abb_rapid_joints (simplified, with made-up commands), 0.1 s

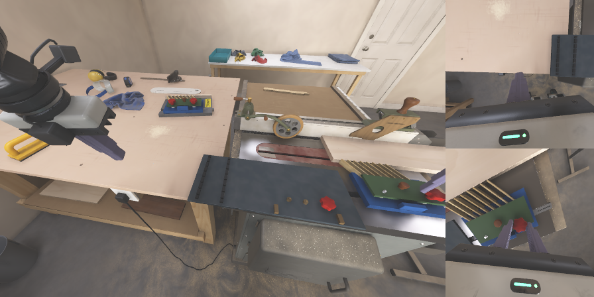R joints 63 87 -58 76 88 -94 31, 373 -627 985, 0 0 -100, -67 -74 0, 38. L joints 97 64 -70 127 93 -101 63, 407 261 1113, 31 0 -95, 0 -100 0, 0. Torso joints 406. Base. Head 0 44. Camera 152 1 1379, 72 0 -69, 0 -100 0
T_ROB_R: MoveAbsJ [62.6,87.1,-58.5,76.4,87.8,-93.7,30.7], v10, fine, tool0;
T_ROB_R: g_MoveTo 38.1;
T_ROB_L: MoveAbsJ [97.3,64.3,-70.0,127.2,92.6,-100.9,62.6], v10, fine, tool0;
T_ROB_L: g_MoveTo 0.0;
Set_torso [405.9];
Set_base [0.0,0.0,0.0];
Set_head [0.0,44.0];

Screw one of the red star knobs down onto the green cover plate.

T_ROB_R: MoveAbsJ [61.5,87.0,-57.7,76.3,87.8,-93.3,59.7], v50, fine, tool0;
T_ROB_R: g_MoveTo 0.0;
T_ROB_L: MoveAbsJ [97.3,64.1,-70.0,127.1,92.6,-100.9,62.7], v10, fine, tool0;
T_ROB_L: g_MoveTo 0.4;
Set_base [-0.1,-0.1,0.0];
Set_head [0.1,43.9];
